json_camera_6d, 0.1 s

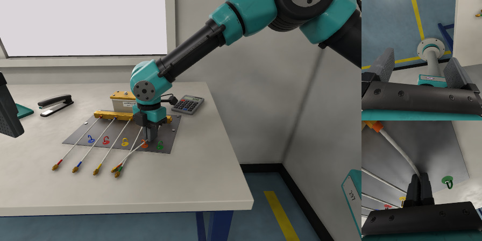R -97 48 620, -2 88 47, 84 27 -48, 3. L -195 26 147, 1 86 51, 38 -48 79, 94. Camera 1243, -1 -86 -51
{"right": {"position": [-0.097, 0.048, 0.620], "rotation": [0.548, -0.381, 0.745, 0.836, 0.272, -0.476], "gripper": 0.003}, "left": {"position": [-0.195, 0.026, 0.147], "rotation": [-0.924, -0.191, 0.332, 0.382, -0.478, 0.791], "gripper": 0.094}}

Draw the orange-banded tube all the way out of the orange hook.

{"right": {"position": [-0.100, 0.051, 0.622], "rotation": [0.548, -0.433, 0.716, 0.836, 0.267, -0.479], "gripper": 0.000}, "left": {"position": [-0.195, 0.026, 0.147], "rotation": [-0.924, -0.191, 0.332, 0.382, -0.478, 0.790], "gripper": 0.094}}
